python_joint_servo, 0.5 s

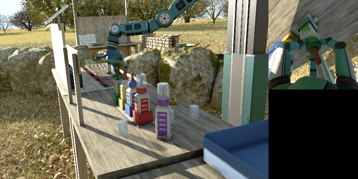R joints 28 45 41 20 -73 123, 551 -243 963, -25 -11 -96, -86 -42 28, 42, tips 0 -30 151, 26 15 151, -24 14 151. Torso joints 836. Base. Camera 967 1092 1250, -34 -90 -26, -93 37 -5
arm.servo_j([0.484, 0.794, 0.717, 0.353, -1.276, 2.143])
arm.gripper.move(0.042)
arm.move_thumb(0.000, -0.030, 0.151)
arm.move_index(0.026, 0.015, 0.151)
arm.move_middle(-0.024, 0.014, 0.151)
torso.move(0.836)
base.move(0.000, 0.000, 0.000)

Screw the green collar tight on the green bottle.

arm.servo_j([0.474, 0.781, 0.748, 0.077, -1.116, 2.935])
arm.gripper.move(0.027)
arm.move_thumb(0.000, -0.005, 0.140)
arm.move_index(-0.004, -0.005, 0.133)
arm.move_middle(0.004, -0.004, 0.134)
